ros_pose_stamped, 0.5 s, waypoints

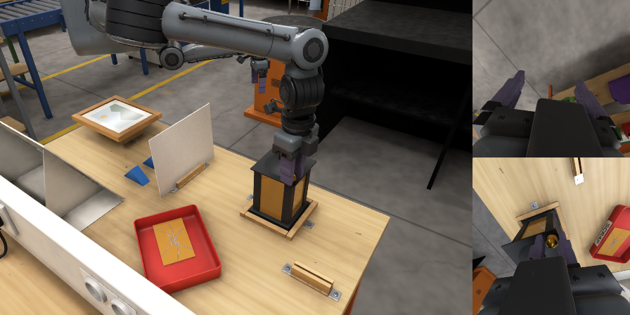R 380 -603 173, 0 0 -100, -86 -51 0, 28. L 556 213 2, 0 0 -100, 0 -100 0, 94. Base. Camera 106 -1183 684, 20 78 -59, 97 -25 -1
right_pose: {position: {x: 0.3801, y: -0.6025, z: 0.1729}, orientation: {x: -0.870, y: 0.493, z: -0.001, w: 0.001}}
right_gripper: {position: 0.0278}
left_pose: {position: {x: 0.5561, y: 0.2128, z: 0.0024}, orientation: {x: 1.000, y: 0.000, z: 0.000, w: 0.000}}
left_gripper: {position: 0.0940}
base: {forward: 0.0000, left: 0.0000, turn_left: 0.000}

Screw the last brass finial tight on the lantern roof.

right_pose: {position: {x: 0.3809, y: -0.6027, z: 0.1744}, orientation: {x: -0.979, y: 0.205, z: 0.000, w: 0.001}}
left_pose: {position: {x: 0.5561, y: 0.2130, z: 0.0022}, orientation: {x: 1.000, y: 0.000, z: 0.000, w: 0.000}}
base: {forward: -0.0002, left: 0.0000, turn_left: 0.000}
